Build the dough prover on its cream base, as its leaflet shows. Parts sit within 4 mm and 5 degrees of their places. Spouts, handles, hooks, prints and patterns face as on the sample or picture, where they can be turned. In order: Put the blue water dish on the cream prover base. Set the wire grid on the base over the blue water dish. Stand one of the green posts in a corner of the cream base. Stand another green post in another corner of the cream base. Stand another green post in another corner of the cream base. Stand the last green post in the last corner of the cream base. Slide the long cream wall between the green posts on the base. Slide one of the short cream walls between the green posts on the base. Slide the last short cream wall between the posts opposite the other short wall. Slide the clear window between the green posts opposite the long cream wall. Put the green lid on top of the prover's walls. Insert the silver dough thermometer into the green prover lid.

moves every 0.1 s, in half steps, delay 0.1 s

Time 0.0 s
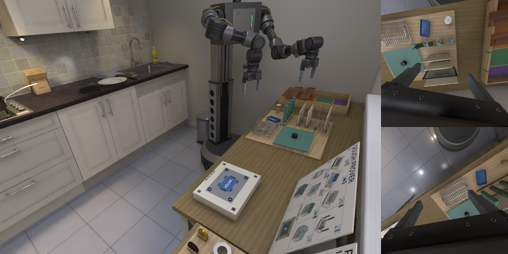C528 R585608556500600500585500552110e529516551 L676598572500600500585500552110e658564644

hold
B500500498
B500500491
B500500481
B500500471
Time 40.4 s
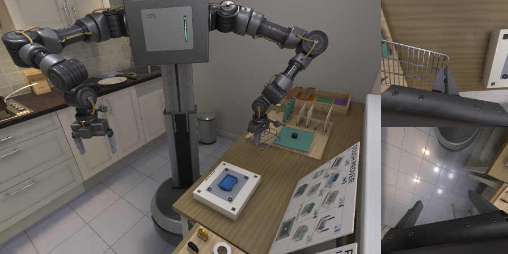C528 R404608408500600500600500497110e355516434 L570648466500600500420500440005e616535470

L428490399500488500500
L428490399500488500500e435514409
L428490399500488500500
L428488399501490498500
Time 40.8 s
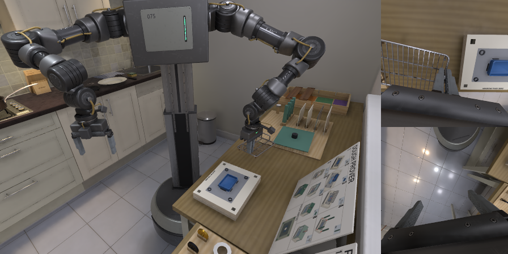C528 R404608408500600500600500497110e355516434 L556646447500600500425500434005e604539454

L428490399501490498500
L426488399500490500500
L426490399500488500500
L428490399500488500500
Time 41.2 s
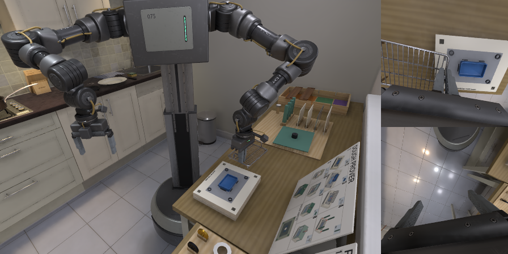C528 R404608408500600500600500497110e355516434 L542644428500600500429500429005e589540440

L428490399500488500500e413496439
L429490402500490500500e411494444
L432490405498490499500e408494450
L440496417499490497500
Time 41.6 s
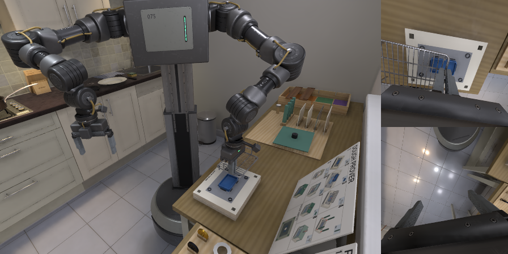C528 R404608408500600500600500497110e355516434 L528643409500600500435500424005e572540430

L455514437500492500500
L470530459500496500500
L486538481
L496534494
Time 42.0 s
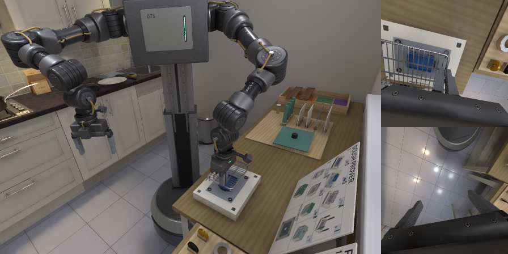C528 R404608408500600500600500497110e355516434 L519646397500600500439500421005e559543427

L503520499
hold
hold
hold
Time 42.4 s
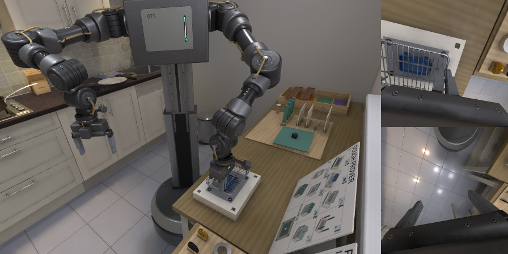C528 R404608408500600500600500497110e355516434 L519650397500600500438500421005e558544427

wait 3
L501506503501498498500
L502512505
L502520505501498498500
L503520503
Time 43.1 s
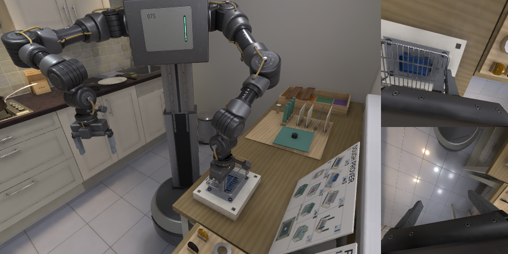C528 R404608408500600500600500497110e355516434 L519651398501600500439501421005e557546428

L502518501
L500514500
L499510502
L499504502
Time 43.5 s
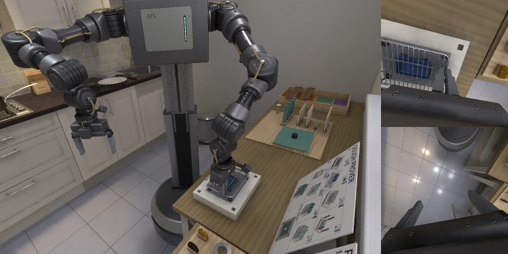C528 R404608408500600500600500497110e355516434 L520655398501600500439501420005e556547428

hold
hold
L500502500498500499518
L500500500
hold
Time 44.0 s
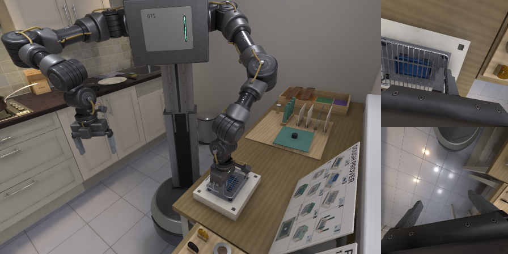C528 R404608408500600500600500497110e355516434 L520655398500600500439500420005e556547429

L500500500501500498500
hold
hold
hold
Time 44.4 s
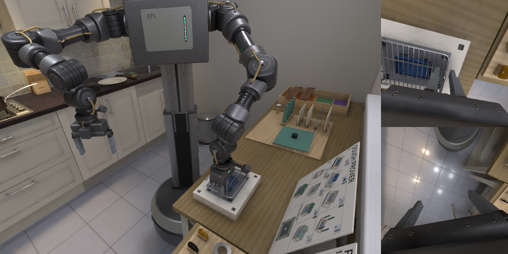C528 R404608408500600500600500497110e355516434 L519655398501600500439501420023e556547428

hold
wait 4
L500486500
L502472501
L504448502
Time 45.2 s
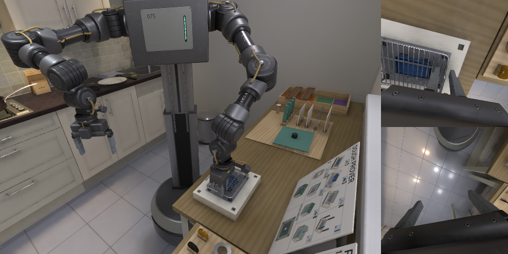C528 R404608408500600500600500497110e355516434 L520653398501600500439501420023e557546428

L508436508500498500517
L525440524500492500500
L541460546500486500500
L562476568500480500500
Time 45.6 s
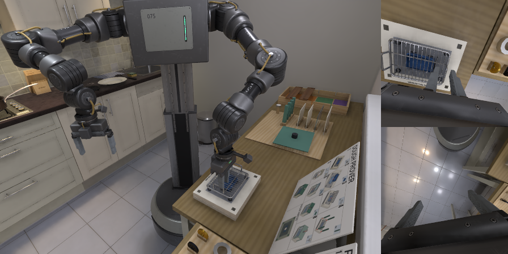C528 R404608408500600500600500497110e355516434 L522643400501600500442501419039e567541428

L577484583500476500500e601488543
L587488592502476501500
L586488594502476501500
L584488593502474501500
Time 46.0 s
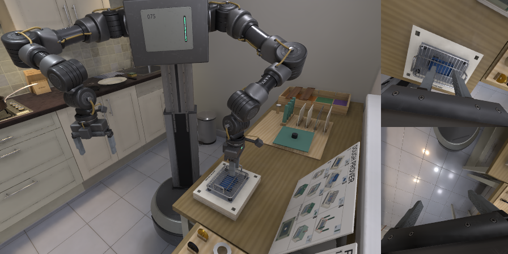C528 R404608408500600500600500497110e355516434 L537639416501600500455500411040e587539438

L582488592500474500500
L584488593500474500500
L586488594500474500500
L587488592500474500500
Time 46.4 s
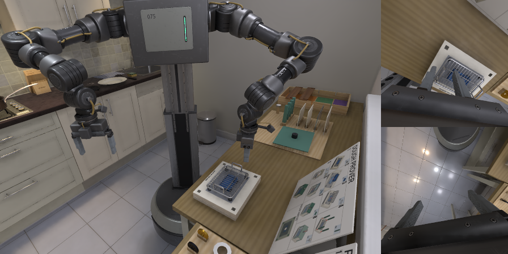C528 R404608408500600500600500497110e355516434 L554637433501600500471500404040e605536453

L585488591500474500500
L585488591500474500500e572458596
L584486593502474501500
L583486595502474501500
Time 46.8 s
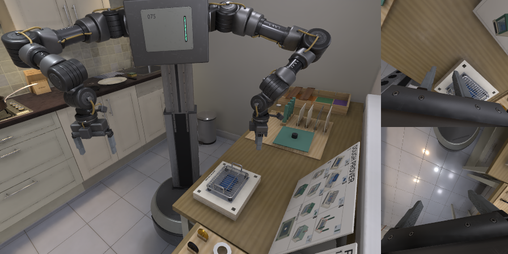C528 R404608408500600500600500497110e355516434 L571635451501600500488500401040e619528471

L581488596500474500500
L580488597500474500500
L577488600499474502500
L574486601499474502500
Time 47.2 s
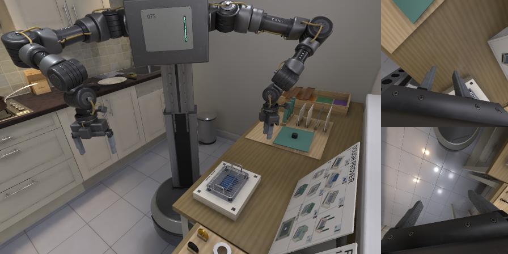C528 R404608408500600500600500497110e355516434 L587632469501600500506500400040e628518492

L571486602500474500500
L570486602500474500500
L569488604500474500500
L568488605500474500500
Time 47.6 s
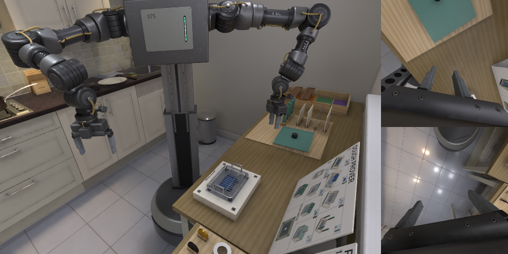C528 R404608408500600500600500497110e355516434 L601630488501600500523500403040e631505507

L566488605500476500500
L567486607500474500500e497450547
L568486605500474500500
L568486605500474500500
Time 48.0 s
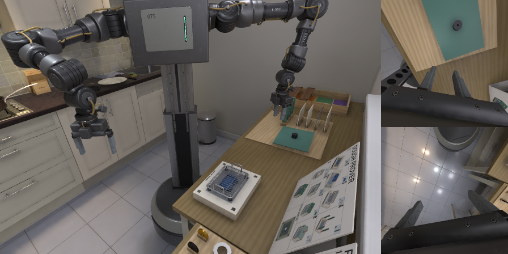C528 R404608408500600500600500497110e355516434 L614627508501600500540500408040e631496516

L567488607500474500500e498478504
L567488607500474500500e500494489
L566488605500474500500e503512473
L567488603500474500500e504530476
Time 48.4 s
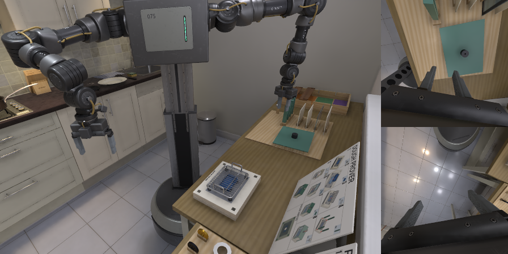C528 R404608408500600500600500497110e355517434 L627625529500600500555500416040e631494515

L566486605500474500500e503546477
L563490597498476499500e503562488
L555496589500478500500
L543512566500484500500
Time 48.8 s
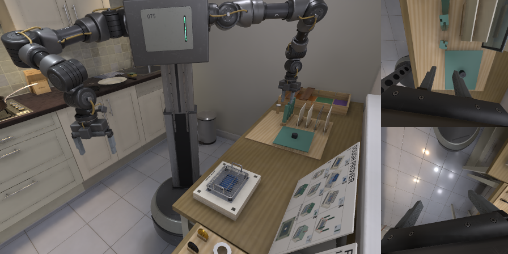C528 R404608408500600500600500497110e355517434 L640623548500600500568500427040e631505512

L529530545500490500500e494570515
L512540523498494499500e492556518
L505534513e494536519
L501522503
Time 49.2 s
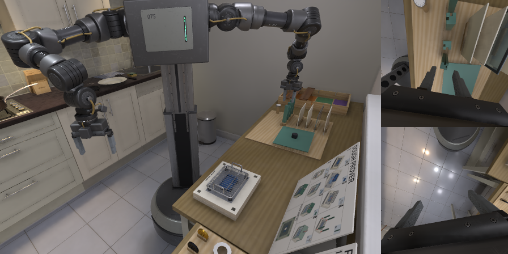C528 R404608408500600500600500497110e355516434 L645628556500600500573500432040e630516515

L500508500
hold
hold
hold
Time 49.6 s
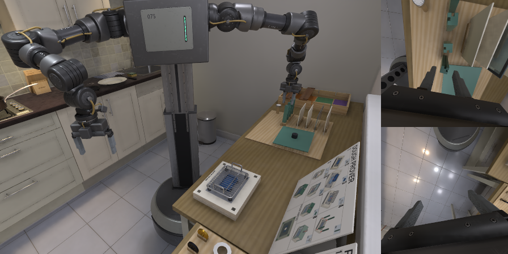C528 R404608408500600500600500497110e355516434 L645630556500600500573500432040e630517515

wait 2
L498506499500506500500
L497516497500510500500
L497536497500512500500
L499554497500508500500
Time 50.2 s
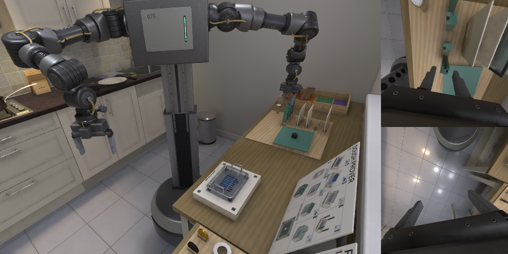C528 R404608408500600500600500497110e355516434 L645632556500600500570500429040e630519515

L498562499
L500558500
L499542502
L500528500
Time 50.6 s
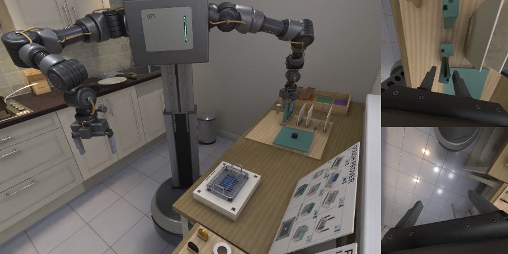C528 R404608408500600500600500497110e355516434 L645643555500600500568500427040e627528518

L500514500
hold
hold
L499500502500500500469
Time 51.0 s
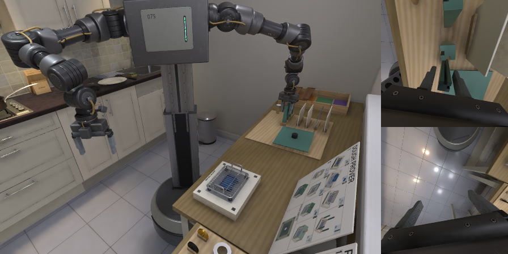C528 R404608408500600500600500497110e355516434 L645646555500600500568500427040e627530518

hold
hold
hold
hold
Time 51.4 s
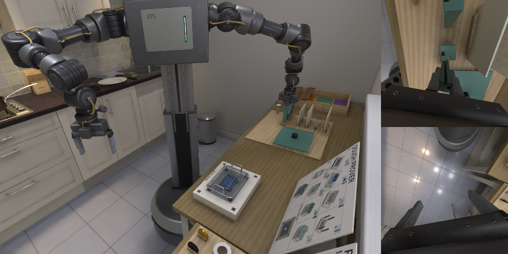C528 R404608408500600500600500497110e355516434 L645646556500600500569500427020e627530519

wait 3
L500486500
L499472497
L496452494
L491444485
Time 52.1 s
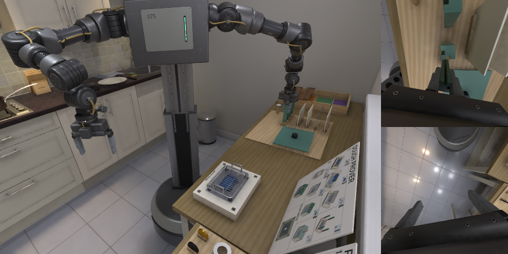C528 R404608408500600500600500497110e355516434 L645642555500600500568500427020e628525517

L476450464
L464466443
L448480419500498500500
L441486405
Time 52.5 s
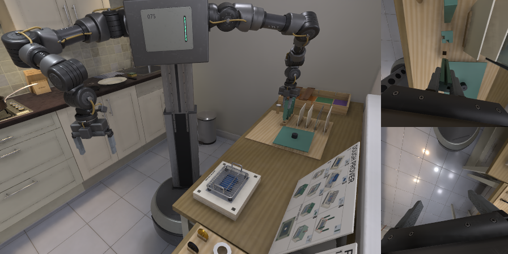C528 R404608408500600500600500497110e355516434 L640634548500600500569500427020e631512512

L434488395502496501500
L434488395
L433488397499498502500
L435490398499498502500
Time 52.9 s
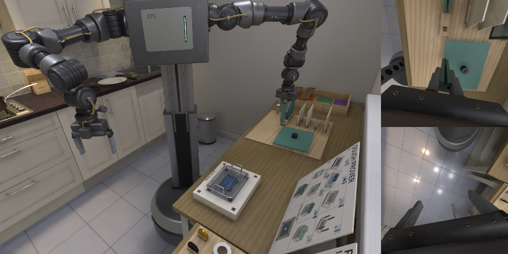C528 R404608408500600500600500497110e355516434 L627632529501600501570500429020e631502509

L433490397
L435490398500496500500
L435488398
L436488396500496500500
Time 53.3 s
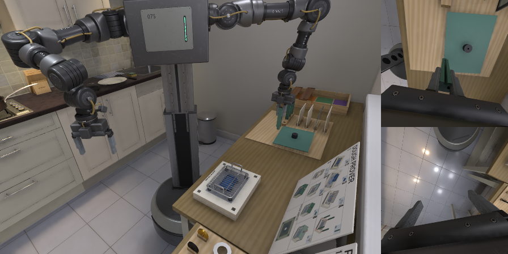C528 R404608408500600500600500497110e355516434 L614630509500600500571500430020e631499508

L433490397
L433490397
L433490397500498500500
L435490398500496500500
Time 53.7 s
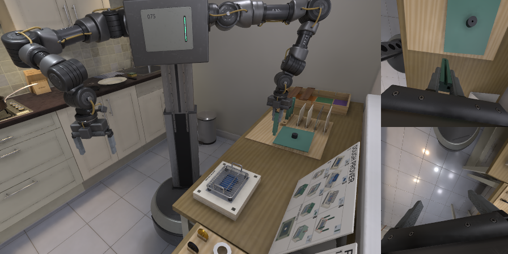C528 R404608408500600500600500497110e355516434 L601628489500600500572500431020e631505505

L430490398
L429490402500498500500
L423490406500498500500e479580432
L419490411e468580417
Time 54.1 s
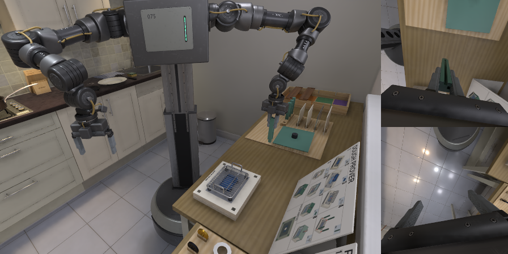C528 R404608408500600500600500497110e355516434 L588626470500600500574500433020e629520495

L413488415500498500500
L409490422501496498500
L403490426e443568390
L399490431500498500500e435544378
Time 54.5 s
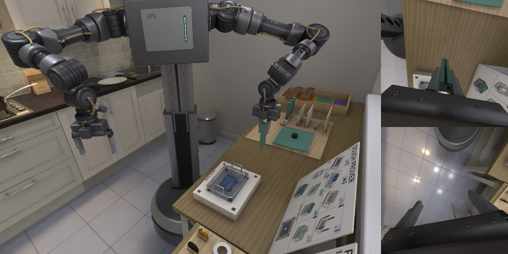C528 R404608408500600500600500497110e355516434 L571624454500600500575500434020e620534477

L398490432502498501500e430516370
L398490434502496501500e421496366
L398488434e413484369
L397488436500498500500e406472375
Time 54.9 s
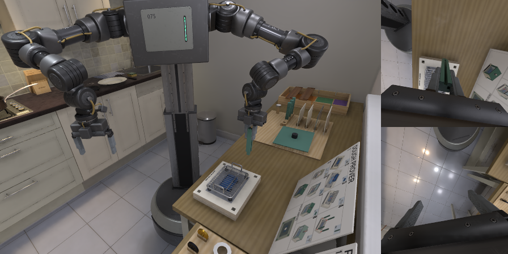C528 R404608408500600500600500497110e355516434 L551622441500600501576501435020e604535452

L396488433500498500500e398464382
L398488434e394454391
L396488433500496500500e389456404
L399488435e389458420
